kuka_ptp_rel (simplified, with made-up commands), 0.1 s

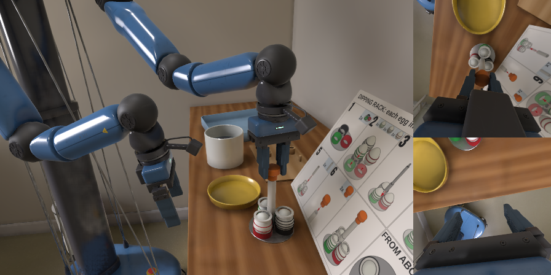R joints -22 18 94 5 -102 160, 533 -13 97, 13 14 -98, 69 -73 -1, 94. L joints -6 48 55 0 -103 152, 687 147 159, 0 0 -100, 57 82 0, 32. Torso joints 751. Base. Camera 934 -320 463, -63 67 -39, 75 66 -7

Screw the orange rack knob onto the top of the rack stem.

R: PTP_REL {A1 0.00, A2 0.02, A3 -0.05, A4 0.00, A5 0.01, A6 0.00}
L: PTP_REL {A1 0.08, A2 -0.03, A3 -0.14, A4 0.21, A5 0.23, A6 -11.66}
L: GRIP(24.0)
